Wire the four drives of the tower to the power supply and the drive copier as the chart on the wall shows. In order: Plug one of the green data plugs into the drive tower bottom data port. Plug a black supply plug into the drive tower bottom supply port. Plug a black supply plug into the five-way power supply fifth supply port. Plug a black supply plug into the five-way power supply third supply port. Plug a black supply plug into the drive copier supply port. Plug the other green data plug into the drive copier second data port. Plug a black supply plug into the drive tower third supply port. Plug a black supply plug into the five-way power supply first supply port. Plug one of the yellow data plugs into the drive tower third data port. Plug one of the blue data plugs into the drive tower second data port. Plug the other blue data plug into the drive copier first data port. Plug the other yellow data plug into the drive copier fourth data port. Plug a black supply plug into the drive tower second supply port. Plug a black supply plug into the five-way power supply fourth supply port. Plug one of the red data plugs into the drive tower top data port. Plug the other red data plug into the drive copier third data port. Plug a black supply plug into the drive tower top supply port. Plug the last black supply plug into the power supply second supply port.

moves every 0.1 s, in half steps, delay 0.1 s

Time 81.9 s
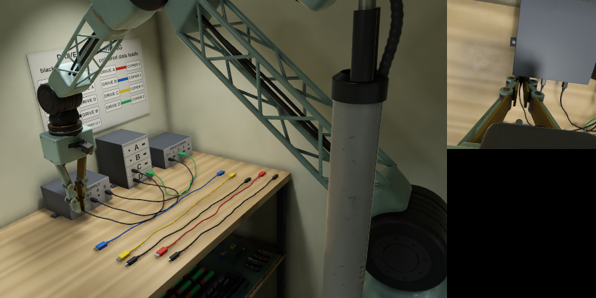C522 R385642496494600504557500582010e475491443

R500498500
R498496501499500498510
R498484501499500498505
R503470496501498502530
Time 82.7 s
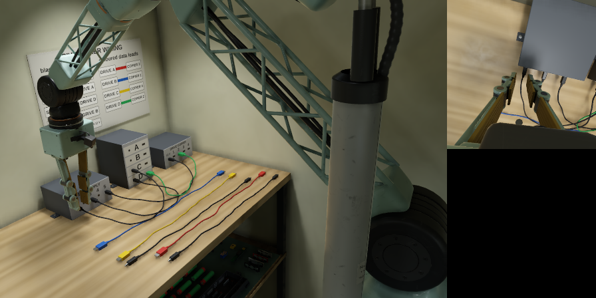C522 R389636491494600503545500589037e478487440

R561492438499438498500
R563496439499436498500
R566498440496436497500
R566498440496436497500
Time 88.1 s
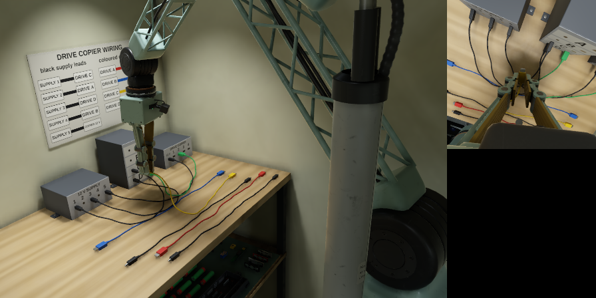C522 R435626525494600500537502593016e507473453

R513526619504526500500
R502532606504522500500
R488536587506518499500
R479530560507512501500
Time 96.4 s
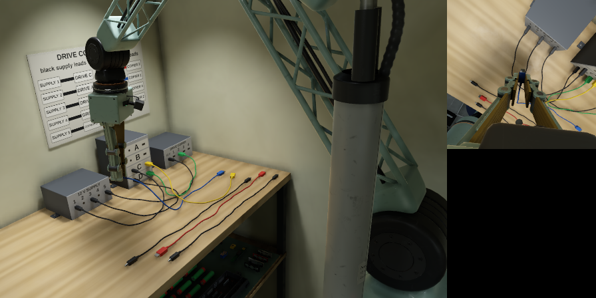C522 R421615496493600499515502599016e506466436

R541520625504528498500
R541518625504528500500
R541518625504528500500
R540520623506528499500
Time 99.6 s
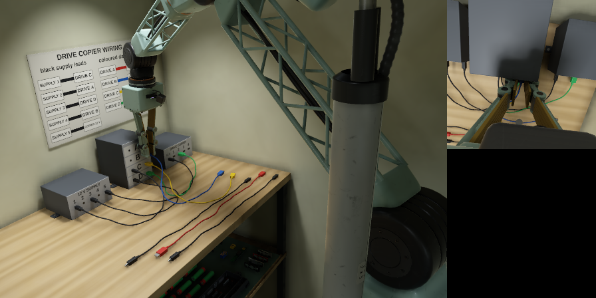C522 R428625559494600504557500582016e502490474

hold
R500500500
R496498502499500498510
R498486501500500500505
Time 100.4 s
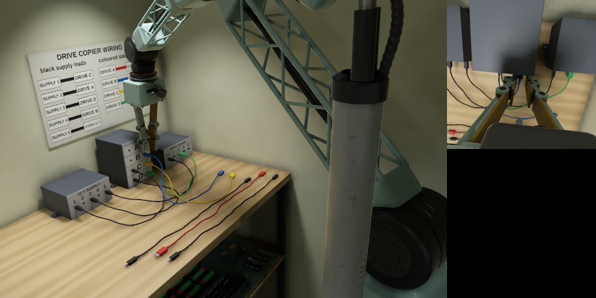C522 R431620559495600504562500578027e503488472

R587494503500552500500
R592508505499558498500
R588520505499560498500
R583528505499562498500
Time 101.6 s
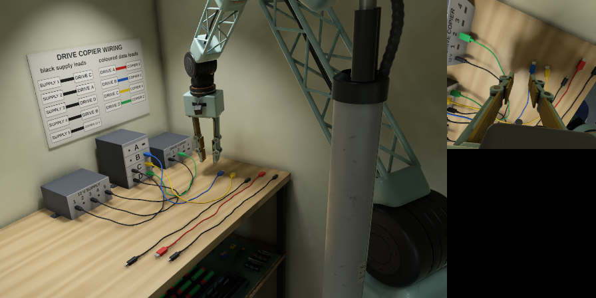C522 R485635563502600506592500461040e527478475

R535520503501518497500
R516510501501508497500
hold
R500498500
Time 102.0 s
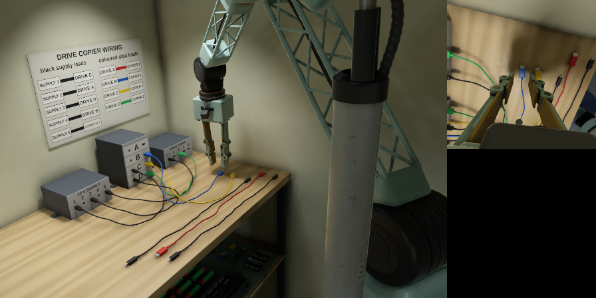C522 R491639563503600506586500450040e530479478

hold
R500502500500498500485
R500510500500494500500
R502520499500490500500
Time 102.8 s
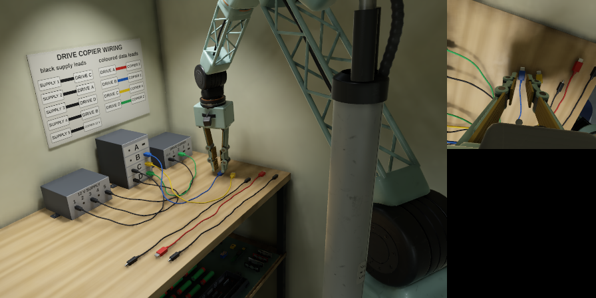C522 R492646563503600506591500458025e528481480

R500518500
hold
hold
R500498500500500500475
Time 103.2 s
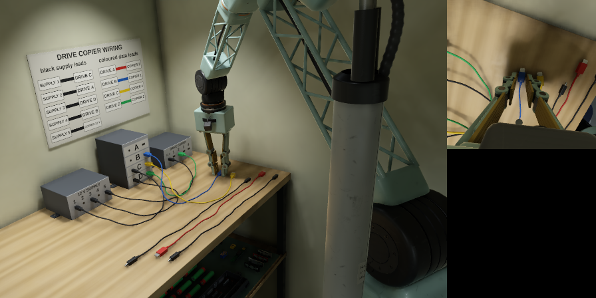C522 R492649563503600506591500458025e527483482

hold
hold
hold
hold
hold
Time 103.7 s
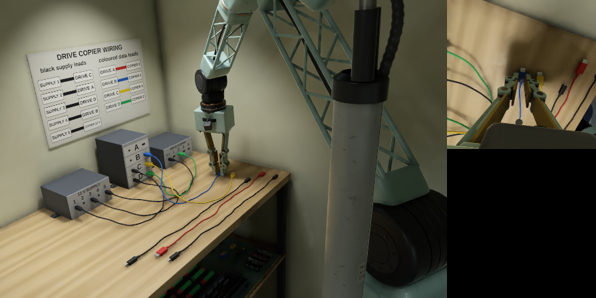C522 R492649563503600506591499458016e527483482

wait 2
R498484496500498500500
R495468494500492500500
R485448496500480500500
R473446505500464500500
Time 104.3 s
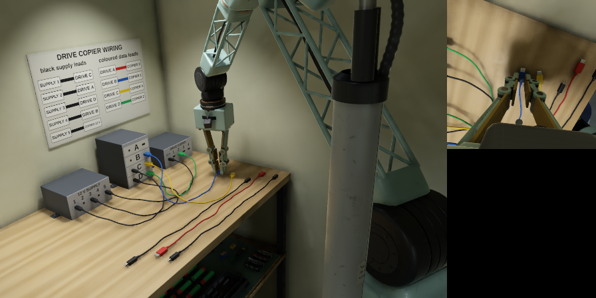C522 R491645563503600506592500460016e528481480

R461462520500450500500
R450490534500440500500
R445504541498436501500
R445502541500436500500
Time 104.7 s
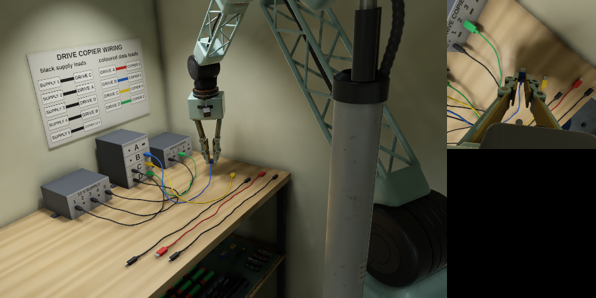C522 R483638566501600507600499495016e526481478

R446502540501434502500
R445504541502434504500
R445502541502436504500
R445504541502438504500
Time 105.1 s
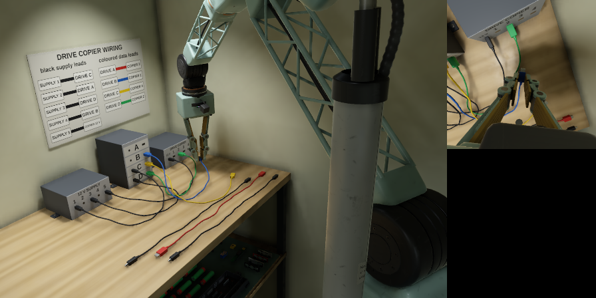C522 R471638575498600505590499544016e521489485

R442512540502444504500
R441518539502452504500
R451516531504468503500
R466510522504484503500
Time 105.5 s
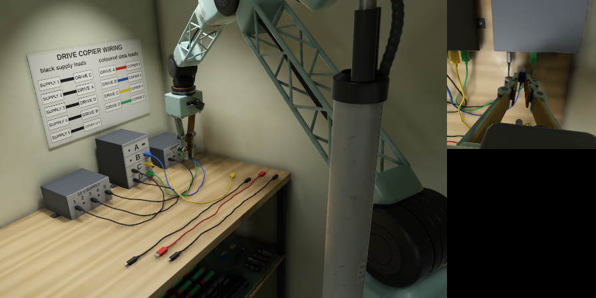C522 R459640584496600503563500578016e514499492

R483504511
R495502503
R499498498501500502500
hold
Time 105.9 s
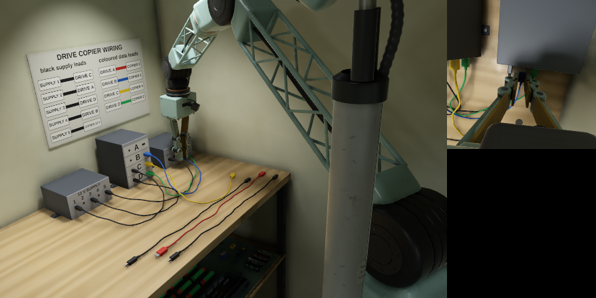C522 R454641587495600504557500582016e512503494

hold
R494500505
R487500509
R484502508
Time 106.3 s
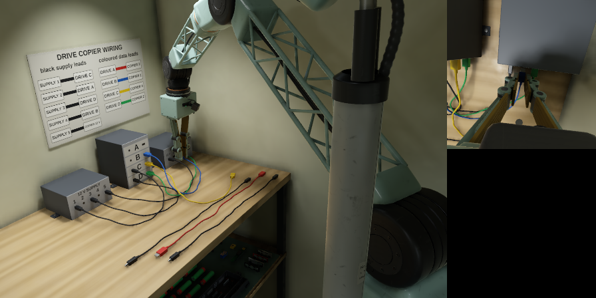C522 R453641587494600504557500582016e512503494

R487500509
R488500508
R487500509
R483502511
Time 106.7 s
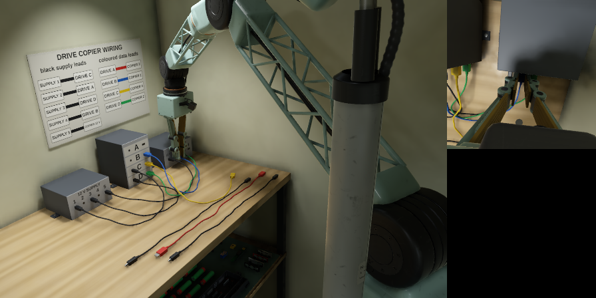C522 R451641589495600503557500582016e510506495

R484502513
hold
R490502507
hold
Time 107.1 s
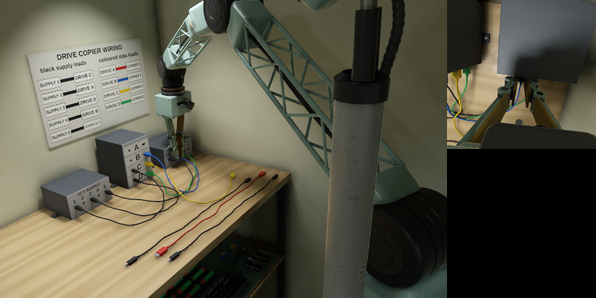C522 R450641590496600502557500582016e509508496

hold
R497502504
R504502498
hold
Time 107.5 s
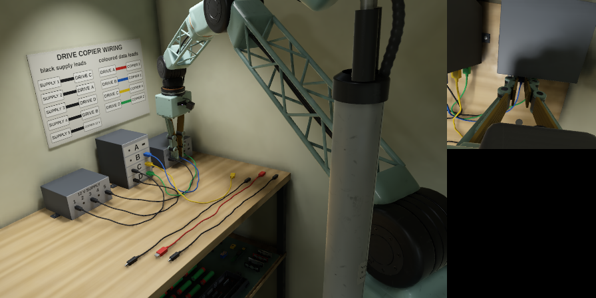C522 R450641590496600503557500582016e509507496

R503500496
hold
hold
R499500498
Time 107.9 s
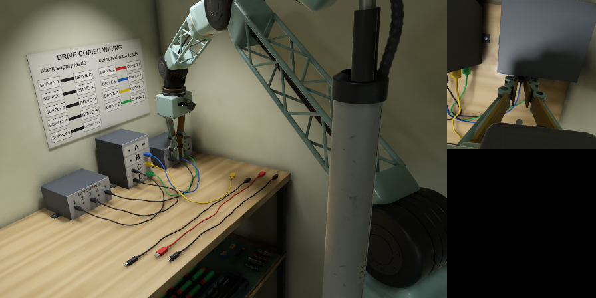C522 R450641590495600504557500582016e510506495

R498498501498500501510
R498486501500500500504
R503472496500502500524
R518466487500512500500
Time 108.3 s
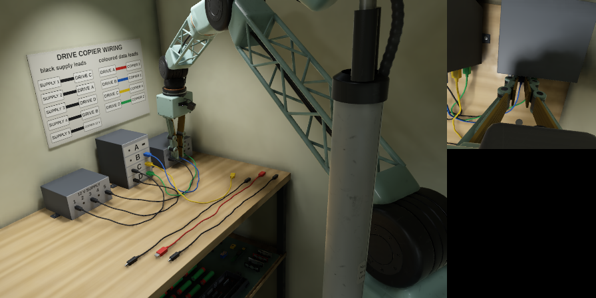C522 R450640590494600504557500582019e510506495

R538476478500524500500
R561482465500540500500
R578486454500552500500
R586492448497560499500
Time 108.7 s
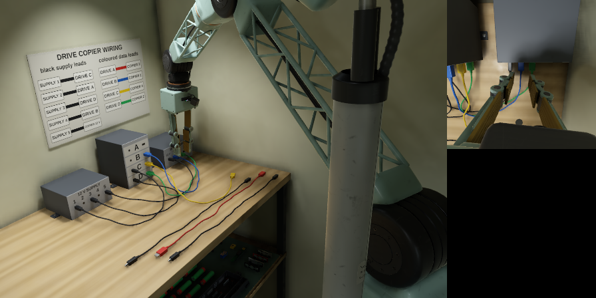C522 R457635585495600505571500570040e515497490

R588498447497564499500
R588500447496564497500
R585500446496562497500
R586502448496562497500
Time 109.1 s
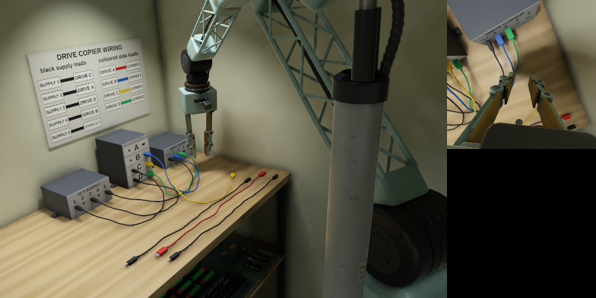C522 R476634573496600508595501530040e525483481

R588502447496562497500
R580512451496554496500
R571522458496544496500
R552524469497530495500
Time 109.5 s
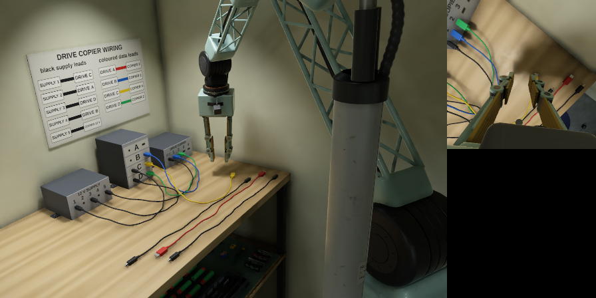C522 R494635562499600508599502485040e534474474

R534518478498518496500
R515510490
R506504499496502497500
hold
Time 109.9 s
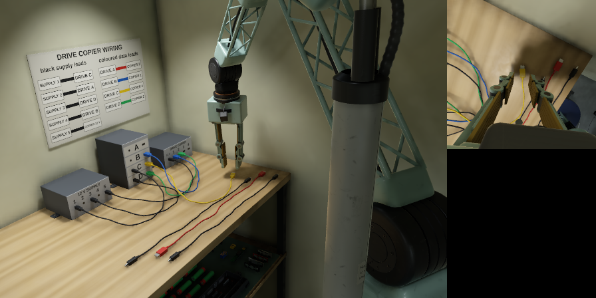C522 R503639557501600508595501469040e537473473

hold
R500504500500496500485
R500510500500490500500
R502516499500484500500
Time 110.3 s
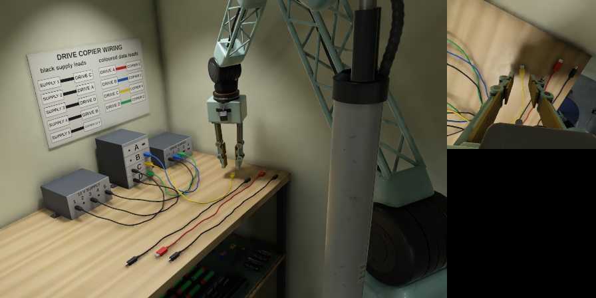C522 R503639557502600506595500470040e536474474

R503522501500482500500
R503528501500486500500
R500530500500490500500
R502528499
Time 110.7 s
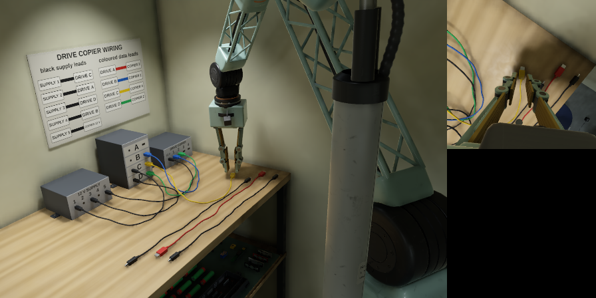C522 R503644557501600506598500481025e536475476

R502524499
R500516500
hold
hold
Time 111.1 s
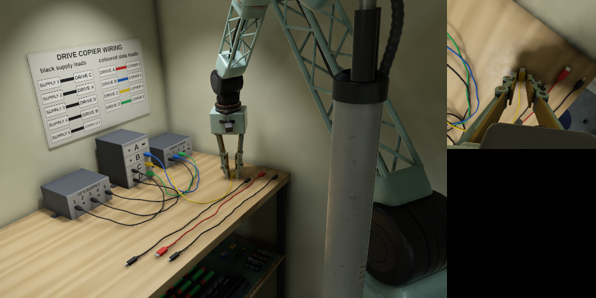C522 R503649557501600506599500483025e535478479

R500498500502500499475
R500500500
R500500500500500500500
hold
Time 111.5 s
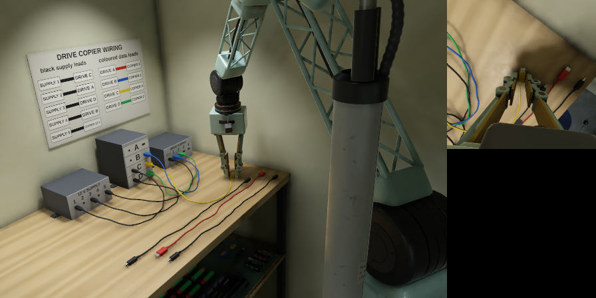C522 R503649557502600507599500483017e535478478

hold
hold
R500484496500498500500
R496466496500492500500
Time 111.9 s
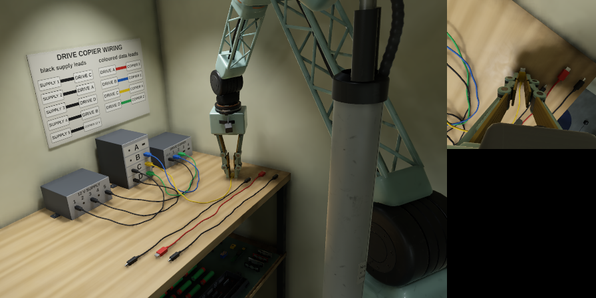C522 R503649557501600507599500483016e535478478

R482446509500478500500
R464444531499464498500
R445462564497450499500
R429486590498438501500
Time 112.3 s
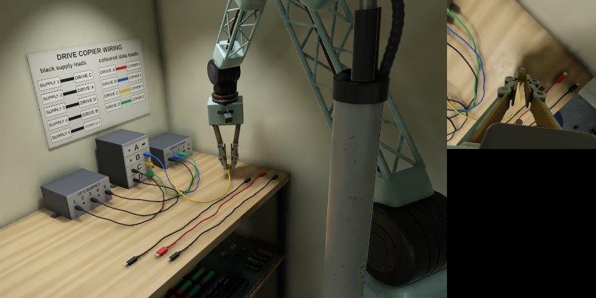C522 R499639559500600507600500499016e535474474

R422502604498432501500
R421500605502432504500
R422500607504432504500
R422504604507434505500
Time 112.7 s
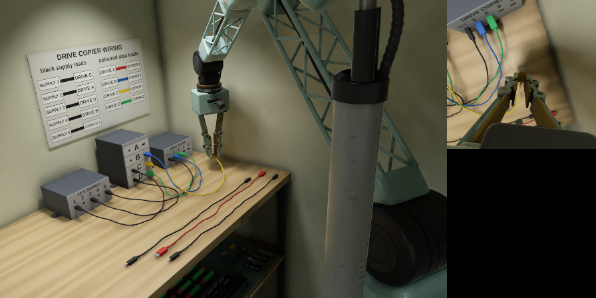C522 R484636580499600503589500547016e528488488

R435516598506444504500
R452528587504458504500
R467528564504474504500
R475516539504486504500
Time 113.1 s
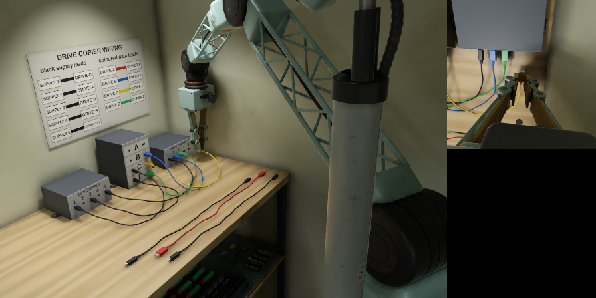C522 R470639600497600502562501578016e520507501

R485506519
hold
hold
hold
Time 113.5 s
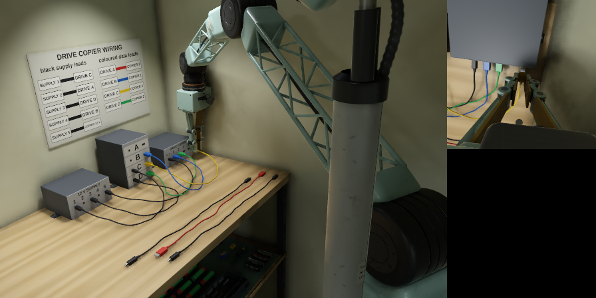C522 R467641606495600503557500582016e519512505

R494500505
R488498513
R487500513500500500500
R488502511
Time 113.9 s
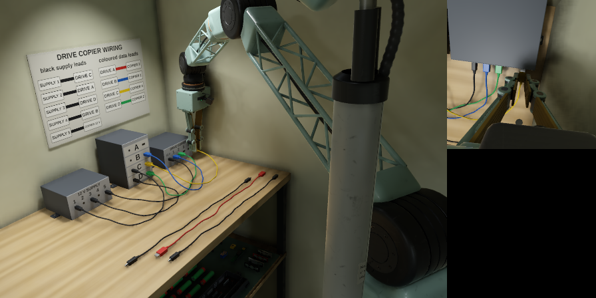C522 R466641607495600503557500582016e518513505

R488502508
R487502509
R484502513
R484502513
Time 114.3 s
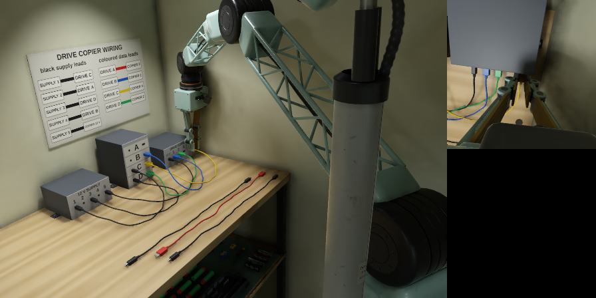C522 R464641608495600503557501582016e517516507

R489502510
hold
R491502509
hold
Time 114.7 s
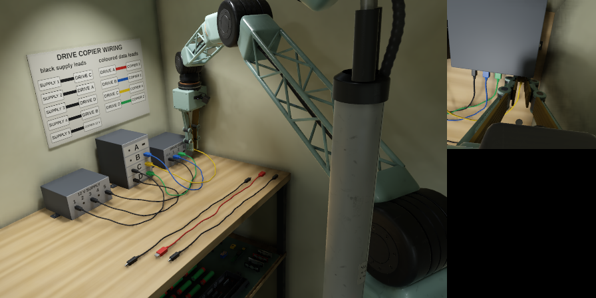C522 R463641609495600502557501582016e516518507

hold
R497502504
R504502498
hold
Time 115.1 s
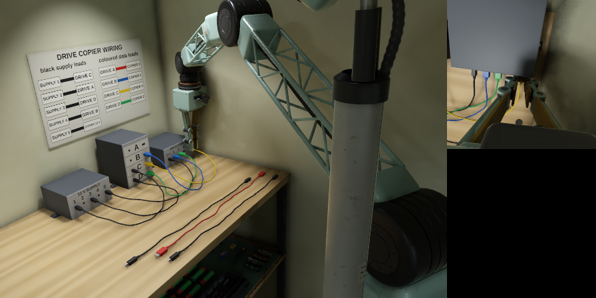C522 R463641609495600503557501582016e516517507

hold
R502500499
hold
hold
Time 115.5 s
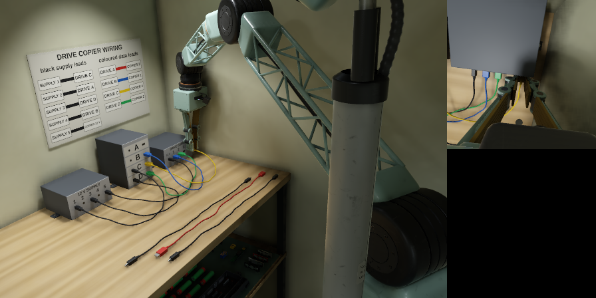C522 R463641609495600503557500582016e517516506

R500500500
R497498504499500498510
R498484501500500500505
R503470496500502500524
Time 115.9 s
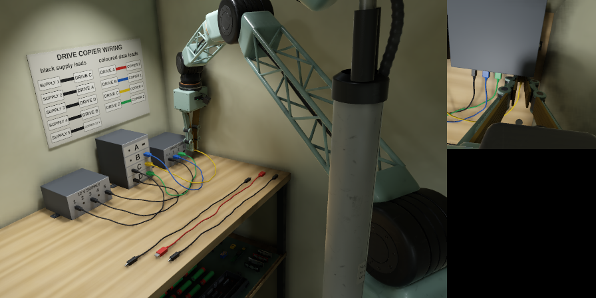C522 R463641609495600503557500582016e517516506

R512460474503506501500
R524472445503514501500
R541486417500530500500
R557488400498544501500
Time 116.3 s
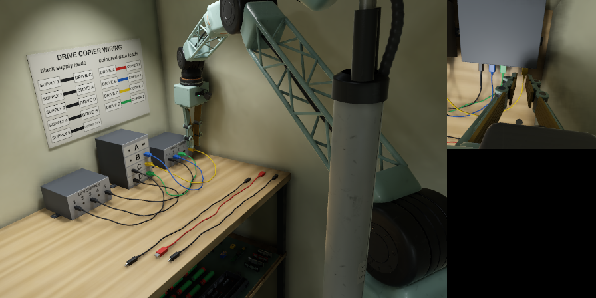C522 R466635603494600505561500579031e519507501

R568490403497556499500
R574496416496564497500
R576502424495570498500
R577500426495570498500
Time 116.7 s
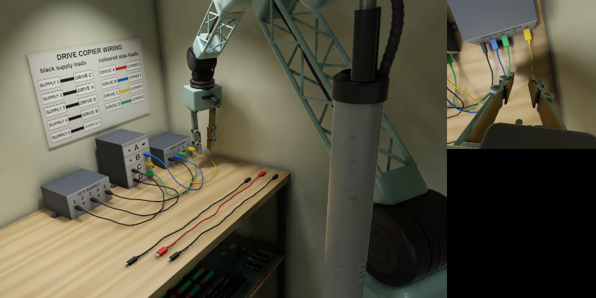C522 R479634583496600508588500548040e527487486

R575500426495568498500
R574502425496568496500
R574500425496568496500
R573502427495568498500
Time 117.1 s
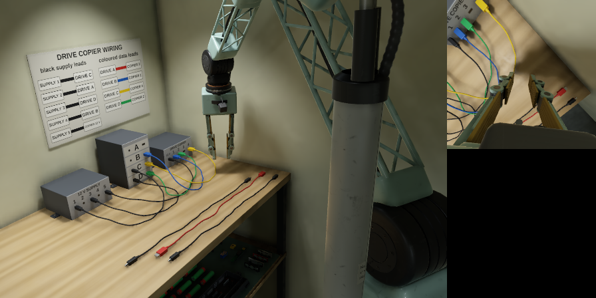C522 R496634566499600509600501497040e535475475

R571510433495562498500
R564520436496554496500
R547524452496540496500
R532520470496524497500
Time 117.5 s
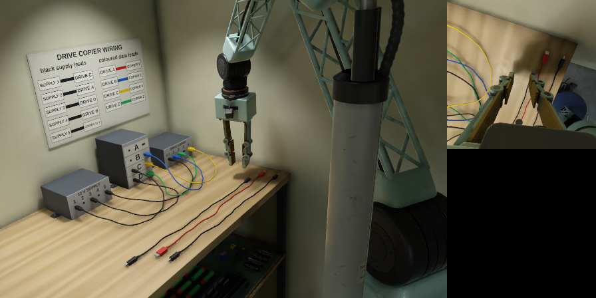C522 R511636551502600508588502452040e542468468

R514512488496512497500
hold
hold
R501500502
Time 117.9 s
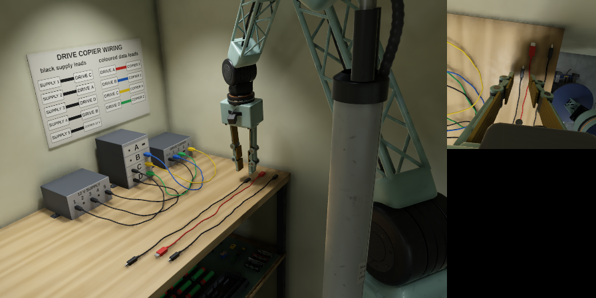C522 R515639546504600507581501442040e543467467

hold
hold
R500514500500502500479
R502526499500504500500
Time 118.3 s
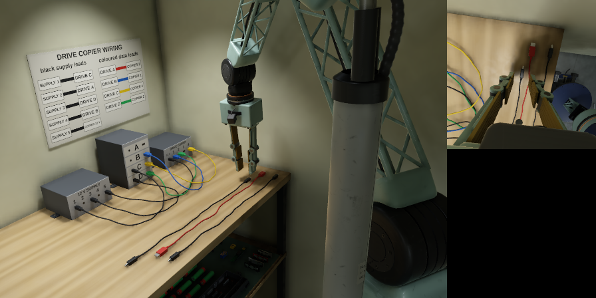C522 R515639547504600506581500442040e542468468

R503534501500504500500
R502534499
R500534500500502500500
R500526500
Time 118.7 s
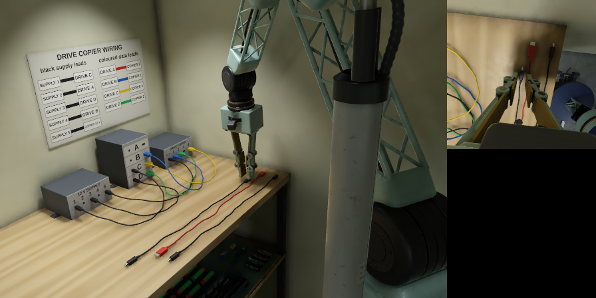C522 R516646547504600505580500440019e541471472

R500514500
hold
hold
R500500500500500500481
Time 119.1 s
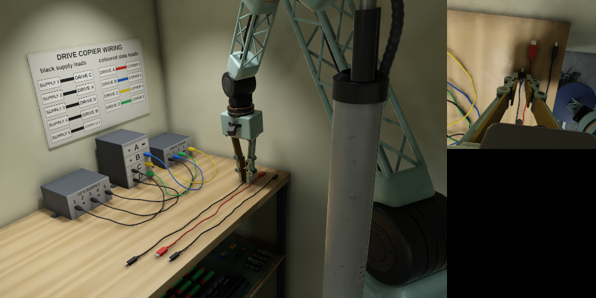C522 R516649547504600505580500440019e540473474

hold
hold
hold
hold
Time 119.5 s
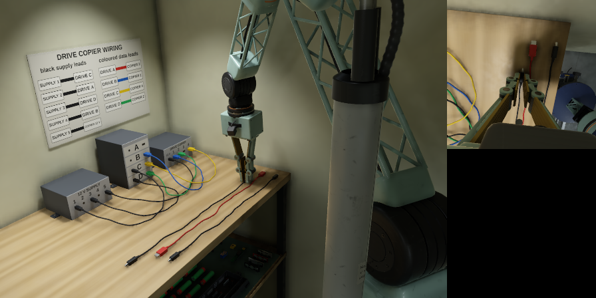C522 R516649547505600505580500440010e540473474

hold
R500484500500492500500
R500468500500484500500
R491446500500472500500
R478436505500460500500
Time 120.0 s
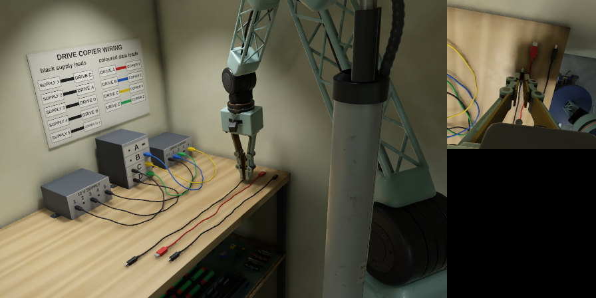C522 R515645547504600506585500447010e541471472

R457432508498448501500
R440440514498440501500
R429444515497436499500
R426444513500438500500
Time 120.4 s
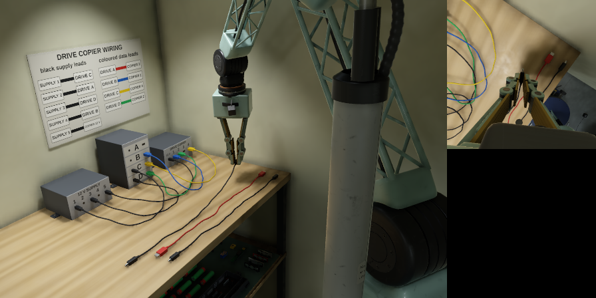C522 R505630549501600507599500485010e541466465

R415450509501438502500
R403458502499438503500
R388472496499444503500
R382484488499452503500
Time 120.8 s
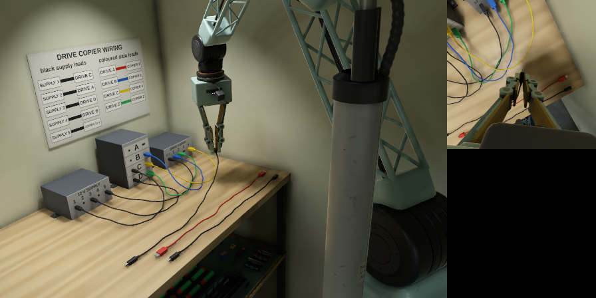C522 R486620550499600506595499531010e535466461

R378496481499458503500
R381504477499464503500
R380506475500466504500
R378506476500464504500
